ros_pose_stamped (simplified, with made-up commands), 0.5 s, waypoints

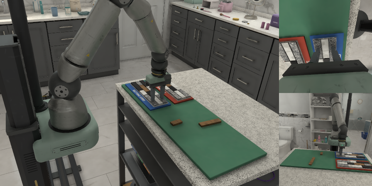R 459 36 44, 0 0 -100, -100 -3 0, 38. Base. Camera -64 -863 643, 38 79 -49, 91 -42 2
pose: {position: {x: 0.4588, y: 0.0360, z: 0.0443}, orientation: {x: -0.719, y: 0.695, z: 0.001, w: 0.001}}
gripper: {position: 0.0378}
base: {forward: 0.0000, left: 0.0000, turn_left: 0.000}

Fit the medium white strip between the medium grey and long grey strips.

pose: {position: {x: 0.4590, y: 0.0422, z: 0.0847}, orientation: {x: -0.714, y: 0.701, z: 0.001, w: 0.002}}
base: {forward: 0.0000, left: 0.0005, turn_left: 0.000}
